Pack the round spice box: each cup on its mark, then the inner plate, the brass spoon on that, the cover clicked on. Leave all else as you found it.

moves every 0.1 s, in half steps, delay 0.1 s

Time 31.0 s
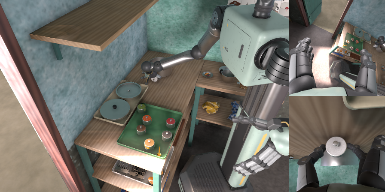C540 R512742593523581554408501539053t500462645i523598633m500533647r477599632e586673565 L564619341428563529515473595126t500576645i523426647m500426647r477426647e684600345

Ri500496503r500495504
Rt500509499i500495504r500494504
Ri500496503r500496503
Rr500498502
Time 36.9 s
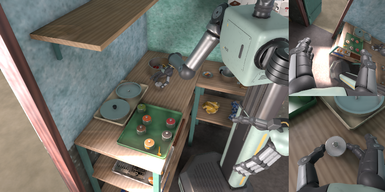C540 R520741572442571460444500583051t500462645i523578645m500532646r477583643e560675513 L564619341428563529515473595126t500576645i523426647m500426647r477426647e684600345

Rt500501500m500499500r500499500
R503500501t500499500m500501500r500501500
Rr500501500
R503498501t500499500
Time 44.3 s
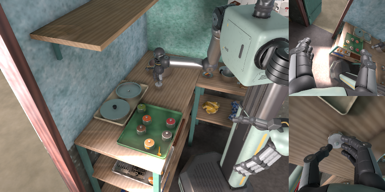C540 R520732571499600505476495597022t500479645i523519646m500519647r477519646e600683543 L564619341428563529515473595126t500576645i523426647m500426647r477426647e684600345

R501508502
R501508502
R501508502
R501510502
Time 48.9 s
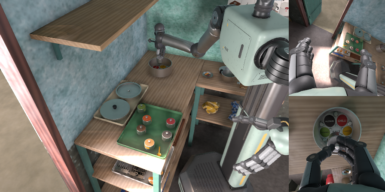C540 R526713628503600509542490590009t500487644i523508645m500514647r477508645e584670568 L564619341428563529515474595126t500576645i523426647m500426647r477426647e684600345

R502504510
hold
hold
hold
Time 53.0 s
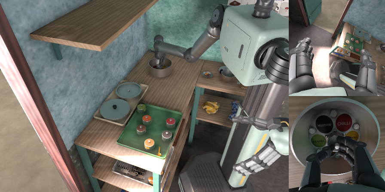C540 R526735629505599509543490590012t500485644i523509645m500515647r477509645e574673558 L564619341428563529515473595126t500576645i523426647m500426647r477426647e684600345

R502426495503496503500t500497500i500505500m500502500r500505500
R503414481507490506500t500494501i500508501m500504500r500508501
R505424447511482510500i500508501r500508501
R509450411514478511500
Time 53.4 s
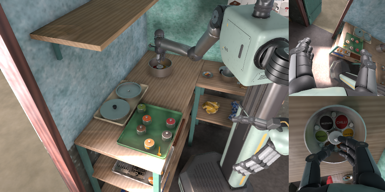C540 R525719627501599514539487591017t500483645i523514646m500517647r477514646e587674562 L564619341428563529515473595126t500576645i523426647m500426647r477426647e684600345

R510476389514476511500
R508492380515474513500
R509502382513476514500t500499500
R508502385512476512500
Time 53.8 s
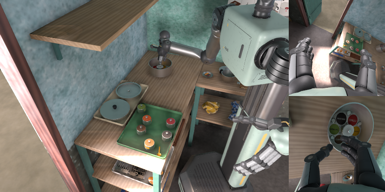C540 R527714607490597523526480595021t500480645i523518646m500519647r477518646e603679556 L564619341428563529515473595126t500576645i523426647m500426647r477426647e684600345

R508502385509476511500
R508502389507476510500
R509502387504474509500e559490489
R507500388503474507500e552486503
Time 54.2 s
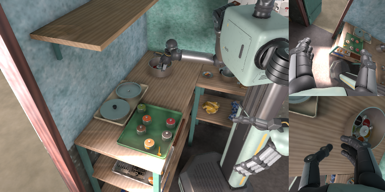C540 R528714582477593528511474596021t500480645i523518646m500519647r477518646e619680549 L564619341428563529515473595126t500576645i523426647m500426647r477426647e684600345

R506500390501476506500e542484512
R507500392496476506500e528482525
R506500390495474504500
R506500390493474503500
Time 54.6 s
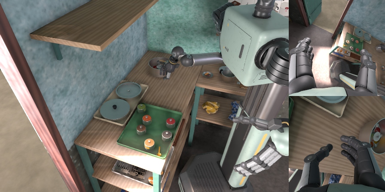C540 R530714557468591524494472596021t500480645i523518646m500519647r477518646e628675553 L564619341428563529515473595126t500576645i523426647m500426647r477426647e684600345

R506500390491476500500
R504500389489476496500
R503498387490474491500
R505498386489474490500
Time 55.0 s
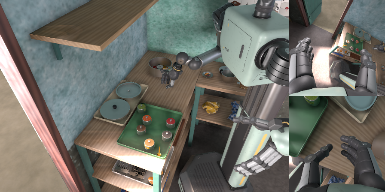C540 R531715530464593512474478594021t500480645i523518646m500519647r477518646e620670569 L564619341428563529515473595126t500576645i523426647m500426647r477426647e684600345

R504498389492474486500
R502498390494474485500
R501500388495474483500
R501504388497476479500
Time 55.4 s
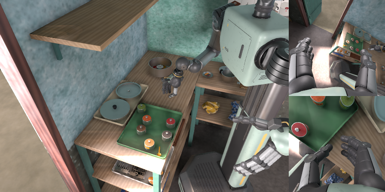C540 R532715509471596502457485589021t500480645i523518646m500519647r477518646e609672568 L564619341428563529515473595126t500576645i523426647m500426647r477426647e684600345

R501514388502476479500
R501524394505476481500
R503542407505476481500
R503552427505478482500
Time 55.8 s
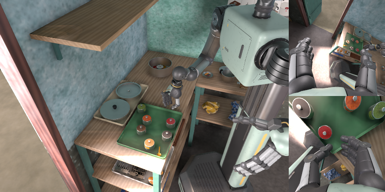C540 R533718485485599500440491580021t500480645i523518646m500519647r477518646e595680552 L564619341428563529515473595126t500576645i523426647m500426647r477426647e684600345

R501550458505484487500
R500540485505490491500
R502524499
R501506502
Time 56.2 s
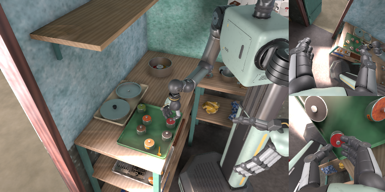C540 R533729473496600504429495571021t500480645i523518646m500519647r477518646e593684538 L564619341428563529515473595126t500576645i523426647m500426647r477426647e684600345

hold
hold
hold
hold
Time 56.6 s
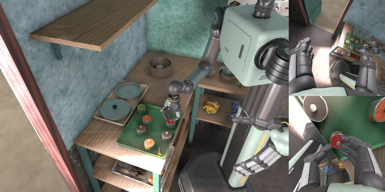C540 R533729473496600503430495571021t500480645i523518646m500519647r477518646e593684537 L564619341428563529515473595126t500576645i523426647m500426647r477426647e684600345

R502500504
R501500506
hold
hold
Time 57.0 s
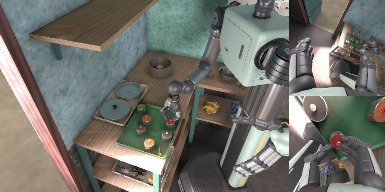C540 R533730474496600503430495571021t500480645i523518646m500519647r477518646e593684538 L564619341428563529515473595126t500576645i523426647m500426647r477426647e684600345

hold
R502500504
R501504506
R500506509
R500506509
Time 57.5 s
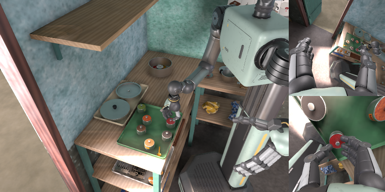C540 R533730475496600503430495571021t500480645i523518646m500519647r477518646e594684538 L564619341428563529515473595126t500576645i523426647m500426647r477426647e684600345

R499506507
R501508506
R502510505
R502510504
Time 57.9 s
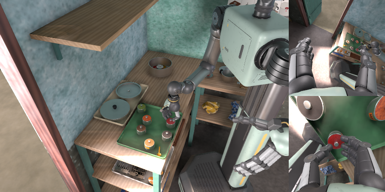C540 R533732476496600503430495571021t500480645i523518646m500519647r477518646e595684538 L564619341428563529515473595126t500576645i523426647m500426647r477426647e684600345

R501508502
R501508502
R501510502
R501510502
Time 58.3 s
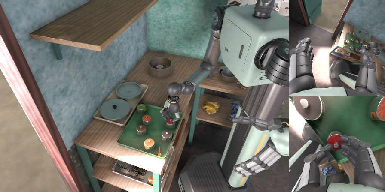C540 R533734476496600503430495571021t500480645i523518646m500519647r477518646e596684537 L564619341428563529515473595126t500576645i523426647m500426647r477426647e684600345

R501510502
R501510502
R501498502i500501500r500501500
hold
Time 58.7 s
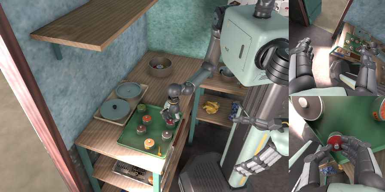C540 R533735476496600503430495571021t500480645i523518646m500519647r477518646e597685536 L564619341428563529515473595126t500576645i523426647m500426647r477426647e684600345

hold
hold
hold
hold
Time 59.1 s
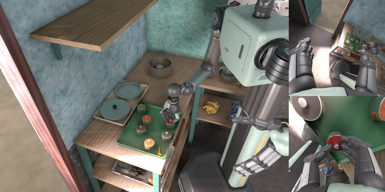C540 R533735476496600503430495571021t500480645i523519646m500519647r477519646e597685537 L564619341428563529515473595126t500576645i523426647m500426647r477426647e684600345

Rt500503500i500497500m500496499r500497500
R501498502t500505500i500496500m500494499r500496500
Ri500496500m500494500r500496500
R501500502t500505500i500496500m500495500r500496500
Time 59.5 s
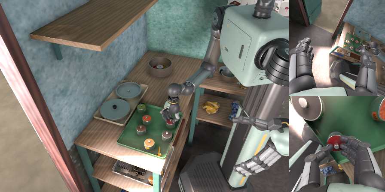C540 R533735476496600503430495571015t500482645i523517646m500515646r477517646e596685537 L564619341428563529515473595126t500576645i523426647m500426647r477426647e684600345

Rt500505500i500496500m500496500r500496500
Rt500501500i500496500r500496500
Rt500501500i500501500m500499500r500501500
Rt500504499i500500499m500497499r500500499
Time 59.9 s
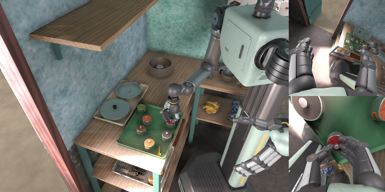C540 R533735476496600503430495571011t500485645i523513646m500513647r477513646e596685537 L564619341428563529515473595126t500576645i523426647m500426647r477426647e684600345

Rt500507497i500499499m500496498r500499499
Rt500508497i500497499m500495498r500497499
Rm500494498
R501496502
R501492502
R501476502i500499500m500493498r500499500
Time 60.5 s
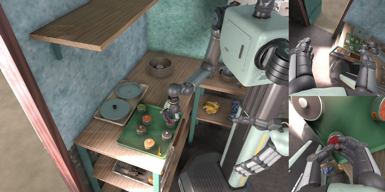C540 R533735476496600503430495571009t500487645i523511645m500514647r477511645e596685537 L564619341428563529515473595126t500576645i523426647m500426647r477426647e684600345

R502456504501504502500m500492497
R500432515500514504500
R500416529496526506500
R497422554496534506500
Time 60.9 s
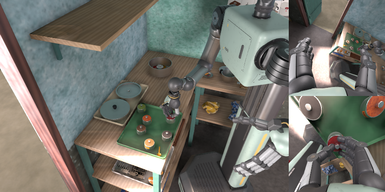C540 R533724477494600503435493576009t500487645i523510645m500514647r477510645e592683541 L564619341428563529515473595126t500576645i523426647m500426647r477426647e684600345

R496436580496536506500
R493460597497536508500
R492480606498536510500
R491492609500536509500
